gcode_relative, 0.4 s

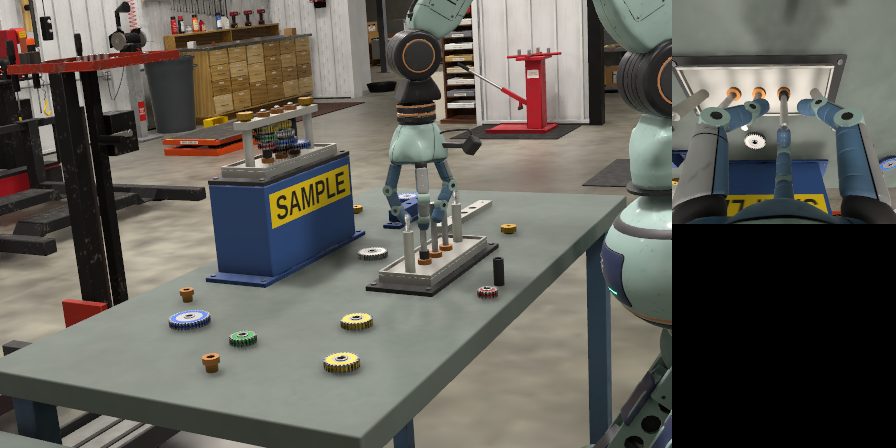R 360 82 95, 1 0 -100, 81 59 1, 37, tips 0 -28 147, 23 13 146, -23 13 147. Base. Camera 314 1521 438, 12 -96 -23, -99 -11 -8

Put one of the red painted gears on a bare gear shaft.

G91 G1 X-14.8 Y18.2 Z40.7 A0.0 B0.0 C0.0 S44.5
